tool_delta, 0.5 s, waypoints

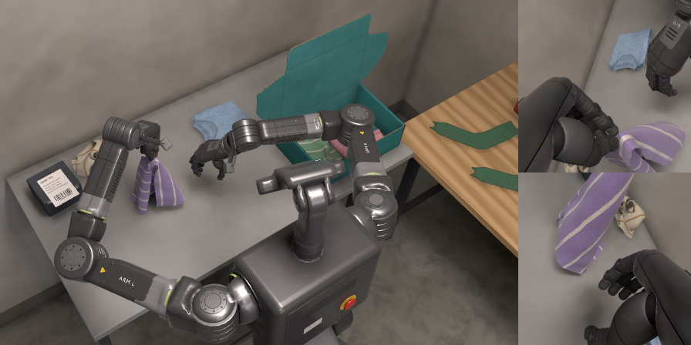R -97 1448 1075, 0 100 0, -97 0 26, 47, tips 15 16 124, 21 78 125, 4 78 125, -12 79 121, -27 81 109. L -243 1305 1034, 0 100 0, -26 0 -97, 0, tips 15 -36 125, 22 -49 125, 4 -48 126, -13 -47 121, -27 -49 109. Base. Camera 1560, 3 80 60, 100 -3 0

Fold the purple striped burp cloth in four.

R500500500500500500501t500500500i500500500m500499500r500500500l500500500 L500500500t507453471i496526485m501515491r500500500l500500500 B500500500
